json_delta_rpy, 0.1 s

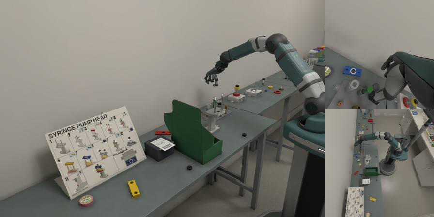R 71 -701 228, 0 0 -100, 0 -100 0, 29, tips 16 17 107, 16 77 107, 6 43 74. Base. Camera 1136 545 763, -44 -81 -39, -87 50 -4

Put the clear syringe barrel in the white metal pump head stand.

{"arm": {"position": {"x": 1.7, "y": 0.3, "z": -8.5}, "rotation": {"roll": -2.4, "pitch": -0.1, "yaw": 0.3}}}
